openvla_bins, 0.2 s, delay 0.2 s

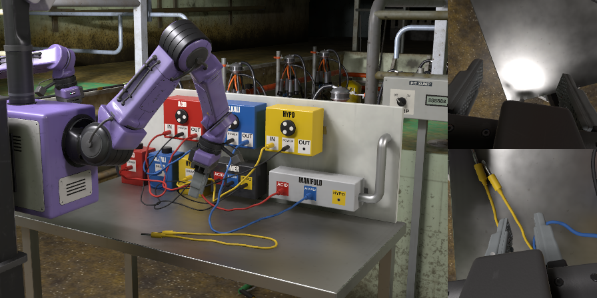R -75 114 1734, -29 91 30, 29 -21 93, 30. L -465 -76 1981, 14 94 30, 55 18 -81, 94. Base. Camera 610, 0 -98 -22

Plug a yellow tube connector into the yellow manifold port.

124 131 126 129 119 125 81 128 128 128 128 128 128 254 128 128 128
